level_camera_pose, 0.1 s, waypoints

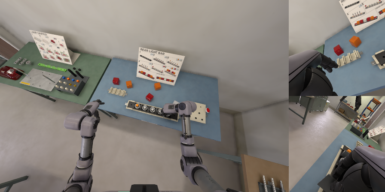R 167 780 186, -9 99 -7, -97 -7 22, 0, tips 15 42 124, 21 54 125, 5 52 125, -12 43 55, -28 40 51. L -309 661 181, 0 100 0, 0 0 -100, 96, tips 15 12 123, 26 -105 124, 5 -106 125, -16 -106 122, -40 -102 103. Base. Head 0 66. Camera 892, 0 91 41, 100 0 0
R542695297491599493403493522000t500500500i500500500m500500500r500500500l500500500 L423665295500600500500500400096t500500500i500500500m500500500r500500500l500500500 B500500500 E500500

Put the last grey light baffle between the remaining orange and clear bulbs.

R542698295491599493403493524000t504528486i499485493m500484491l500499501 E502500
